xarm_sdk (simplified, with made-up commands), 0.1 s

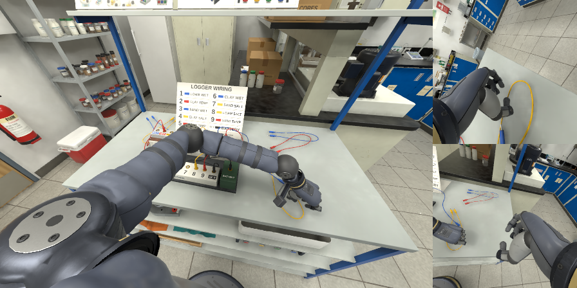R 500 -300 299, 0 35 -94, 100 0 0, 15, tips 17 26 106, 17 68 108, 6 44 74, -9 40 66, -22 39 60. L 508 -98 31, 26 -1 -97, 1 100 0, 15, tips 17 -26 106, 17 -68 107, 6 -44 74, -10 -40 66, -22 -39 60. Base. Head 31 42. Camera 122 43 570, 64 38 -67, 52 -86 0
right.set_servo_cartesian([499.9, -299.8, 299.5, -179.9, -20.2, 90.2])
right.set_gripper_position(131)
right.move_thumb(17.5, 26.1, 106.5)
right.move_index(17.2, 68.1, 107.6)
right.move_middle(6.4, 43.6, 74.4)
right.move_ring(-9.5, 39.8, 65.7)
right.move_little(-21.5, 39.2, 59.8)
left.set_servo_cartesian([508.2, -97.8, 30.5, -179.8, 15.0, 179.7])
left.set_gripper_position(132)
left.move_thumb(17.4, -26.0, 106.2)
left.move_index(17.4, -68.3, 107.3)
left.move_middle(6.5, -43.6, 74.1)
left.move_ring(-10.1, -40.0, 66.1)
left.move_little(-21.6, -38.8, 59.7)
base.move(0.0, 0.0, 0.0)
head.move(31.1, 42.1)

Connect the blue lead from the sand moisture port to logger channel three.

right.set_servo_cartesian([499.8, -299.8, 299.5, -179.9, -20.2, 90.2])
right.set_gripper_position(135)
right.move_thumb(17.4, 26.2, 106.5)
right.move_index(17.5, 67.7, 107.5)
right.move_middle(6.7, 43.7, 74.2)
right.move_ring(-9.5, 40.5, 65.4)
right.move_little(-21.4, 39.3, 59.9)
left.set_servo_cartesian([508.4, -97.9, 40.4, -179.8, 14.9, 179.7])
left.set_gripper_position(134)
left.move_thumb(17.4, -25.9, 106.1)
left.move_index(17.4, -68.4, 107.2)
left.move_middle(6.5, -43.6, 74.2)
left.move_ring(-10.1, -39.9, 66.1)
left.move_little(-21.4, -38.8, 59.7)
base.move(-0.1, 0.0, 0.0)
